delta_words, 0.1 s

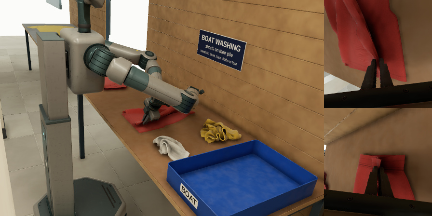R 219 774 1838, -6 67 74, 34 71 -62, 5. L -44 774 1562, -28 82 50, 40 57 -71, 10. Base. Camera 1611, 3 40 92, 100 -8 0

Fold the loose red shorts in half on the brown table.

R right 0 ccw 1 open 19 L right 0 open 15 B500500500
